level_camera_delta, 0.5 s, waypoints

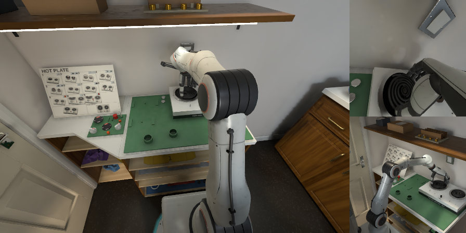R 76 517 758, 1 100 1, 47 -1 88, 105, tips 21 2 176, 30 130 178, 6 128 177, -18 131 173, -40 132 153. Base. Head -7 46. Camera 631, 0 72 70, 100 0 0

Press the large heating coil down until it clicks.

R500524498499500500499t503503501m501506502r500500500l500501500 B500500500
